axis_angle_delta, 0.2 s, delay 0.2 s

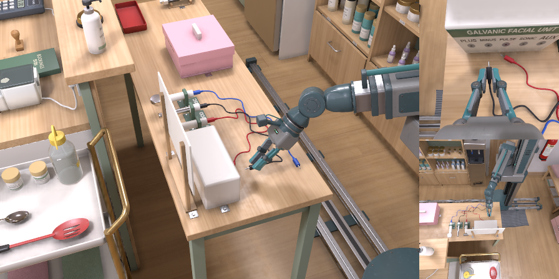R 248 580 59, -2 64 -76, 100 3 0, 11. Camera -562 936 988, 70 -19 -69, -29 -96 -3

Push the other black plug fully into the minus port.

position: 0.0 3.7 0.0; rotation: 0.00 0.00 -1.00 0.5; gripper: 0.0
